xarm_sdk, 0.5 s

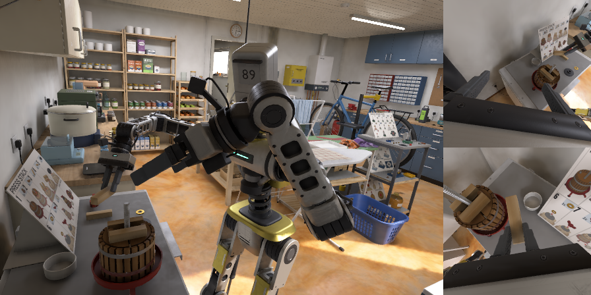R 501 -223 196, 46 36 -81, 61 -79 0, 24. L 561 251 431, 49 -64 -59, -85 -49 -18, 110. Base. Camera 766 631 601, -64 -72 -28, -76 65 7
right.set_servo_cartesian([501.2, -222.7, 196.2, -179.7, -35.6, 37.6])
right.set_gripper_position(184)
left.set_servo_cartesian([560.7, 250.7, 431.3, -163.5, -51.6, -73.0])
left.set_gripper_position(850)
base.move(0.0, 0.0, 0.0)

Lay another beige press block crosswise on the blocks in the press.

right.set_servo_cartesian([521.0, -121.0, 252.4, -179.7, -35.8, 64.5])
right.set_gripper_position(115)
left.set_servo_cartesian([560.8, 250.8, 431.1, -163.5, -51.7, -73.0])
